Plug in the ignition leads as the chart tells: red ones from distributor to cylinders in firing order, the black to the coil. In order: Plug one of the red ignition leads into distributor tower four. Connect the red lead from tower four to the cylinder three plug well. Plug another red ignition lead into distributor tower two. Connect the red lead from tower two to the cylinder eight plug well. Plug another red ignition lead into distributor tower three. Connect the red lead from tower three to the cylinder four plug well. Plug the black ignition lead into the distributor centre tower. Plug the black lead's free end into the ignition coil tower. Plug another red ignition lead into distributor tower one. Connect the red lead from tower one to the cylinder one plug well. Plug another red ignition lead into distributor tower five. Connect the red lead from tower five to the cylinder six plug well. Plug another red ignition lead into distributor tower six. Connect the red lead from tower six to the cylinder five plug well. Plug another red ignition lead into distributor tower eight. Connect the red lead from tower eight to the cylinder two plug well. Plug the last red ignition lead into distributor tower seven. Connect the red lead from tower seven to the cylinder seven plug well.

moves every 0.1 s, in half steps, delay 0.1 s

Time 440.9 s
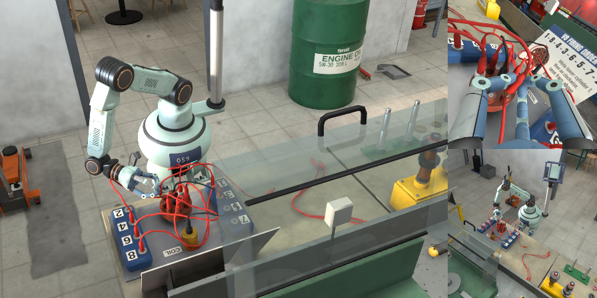C537 R435779555590521462462500408008t500480646i507505644m493504643e403685600

hold
hold
hold
hold
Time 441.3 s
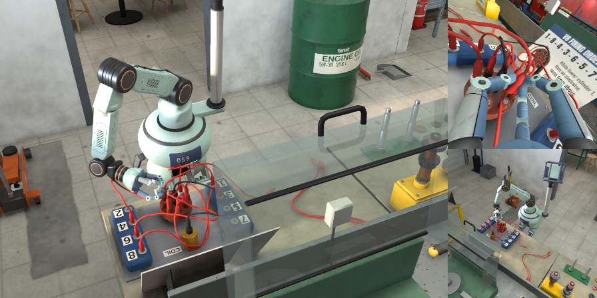C537 R438779554590521462462500408008t500480646i507505644m493504643e404685599

hold
R496504498t501528483i489480487m503484494
R492508496t501525486i491483490m501487496
R490512496t501523488i493484492m500488497
